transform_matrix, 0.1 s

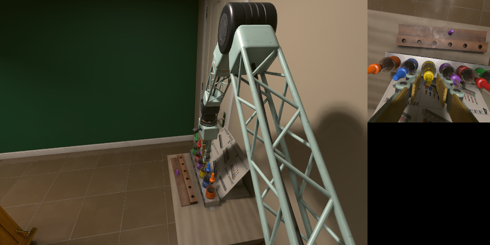R 848 -70 230, 0 0 -100, 100 0 0, 40. Base. Camera 68 195 967, 84 -14 -52, -16 -99 0
matrix: 0.004 1.000 0.004 0.848 1.000 -0.004 0.000 -0.070 0.000 0.004 -1.000 0.230; gripper: 0.040
base: 0.000 0.000 0.000

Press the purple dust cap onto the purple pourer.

matrix: 0.003 1.000 0.003 0.853 1.000 -0.003 -0.001 -0.033 -0.001 0.003 -1.000 0.226
